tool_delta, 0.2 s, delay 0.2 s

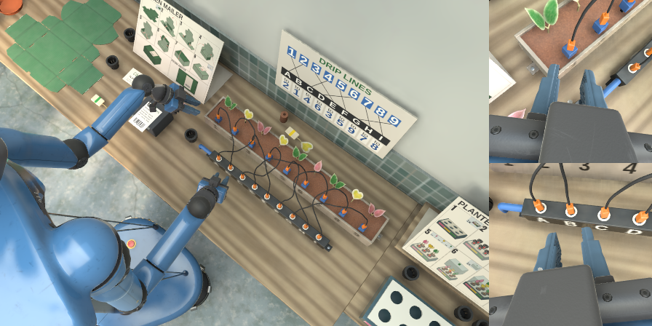R -85 1388 463, 26 70 66, 93 0 -37, 28. L -183 1341 727, 71 70 1, 1 0 -100, 28. Base. Camera 1510, 0 94 35, 100 0 0

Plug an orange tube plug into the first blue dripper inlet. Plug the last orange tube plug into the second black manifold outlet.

R500501472500500500540 L500499473499500500558 B500500500
